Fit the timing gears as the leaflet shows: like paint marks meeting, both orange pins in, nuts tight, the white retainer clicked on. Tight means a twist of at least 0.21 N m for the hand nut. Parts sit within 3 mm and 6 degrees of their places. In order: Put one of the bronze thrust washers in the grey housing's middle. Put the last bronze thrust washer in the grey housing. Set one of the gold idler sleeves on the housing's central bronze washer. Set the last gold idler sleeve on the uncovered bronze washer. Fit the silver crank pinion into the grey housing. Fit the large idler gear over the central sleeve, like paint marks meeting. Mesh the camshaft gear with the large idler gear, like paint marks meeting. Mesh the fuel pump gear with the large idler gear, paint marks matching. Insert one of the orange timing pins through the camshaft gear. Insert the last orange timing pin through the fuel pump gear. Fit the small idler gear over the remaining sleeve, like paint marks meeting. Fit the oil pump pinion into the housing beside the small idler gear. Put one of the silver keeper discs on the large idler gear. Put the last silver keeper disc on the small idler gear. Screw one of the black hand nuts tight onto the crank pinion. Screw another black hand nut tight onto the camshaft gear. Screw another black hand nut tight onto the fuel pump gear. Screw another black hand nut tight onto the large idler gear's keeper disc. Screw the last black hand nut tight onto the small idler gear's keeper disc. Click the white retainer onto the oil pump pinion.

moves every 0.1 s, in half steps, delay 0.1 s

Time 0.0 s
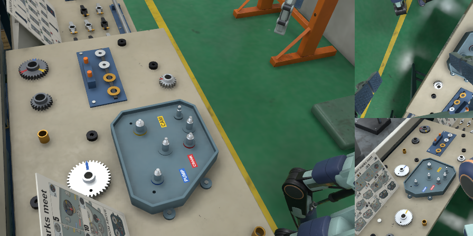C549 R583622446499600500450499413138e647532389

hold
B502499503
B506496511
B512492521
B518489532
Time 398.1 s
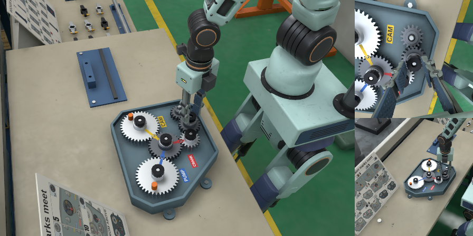C549 R523679410500600500572500570039e570535417

hold
R501500502
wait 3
R500500500500500500478
hold
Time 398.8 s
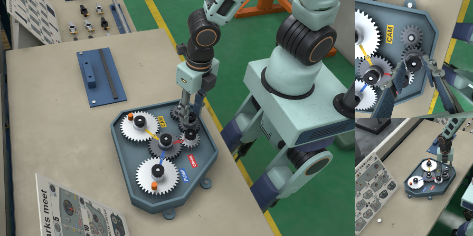C549 R524679410500600500572500570040e570535417

hold
hold
hold
hold
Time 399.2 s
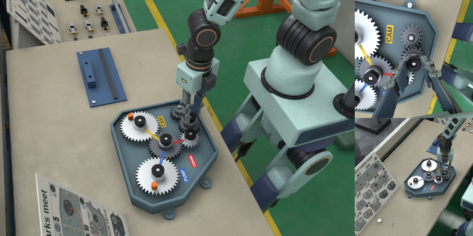C549 R524679410500600500572500570032e570535417

hold
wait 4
R499500498500500500515
R499500498500500500509
hold
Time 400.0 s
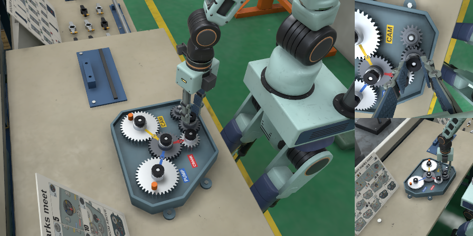C549 R524679410500600500572500570032e570535417

hold
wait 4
R501500502500500500478
hold
R500500500
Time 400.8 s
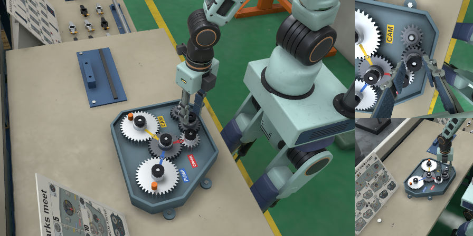C549 R524679410500600500572500570040e570535417

hold
hold
hold
hold
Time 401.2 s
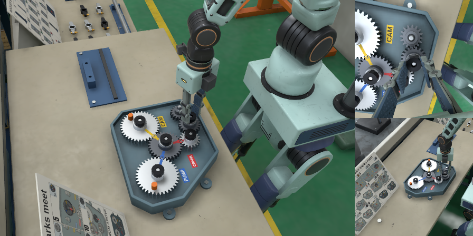C549 R524679410500600500572500570031e570535417

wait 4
R500500500500500500515
R500500500500500500509
hold
hold
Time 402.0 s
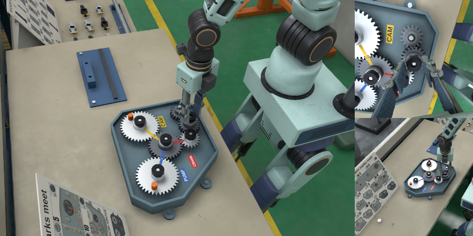C549 R524679410500600500571500570041e570535417

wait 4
R500500500500500500478
hold
hold
hold
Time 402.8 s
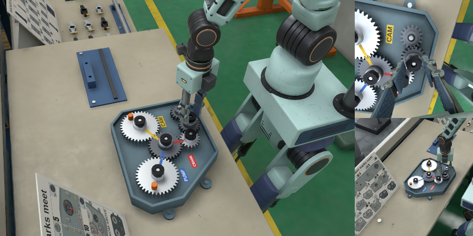C549 R524679410500600500572500570035e570535417

hold
hold
hold
hold
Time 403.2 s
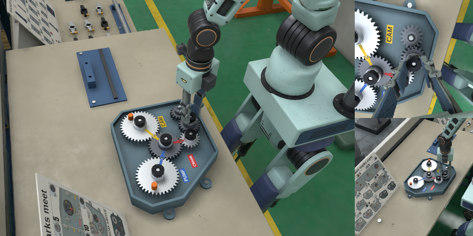C549 R524679410500600500571500570031e570535417

hold
hold
hold
R499500498500502500514
R499500498500502500509
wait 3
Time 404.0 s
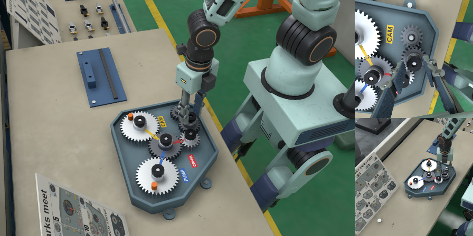C549 R524679410500600500572500569040e570535417

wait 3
R501500502500500500478
hold
R500500500
hold
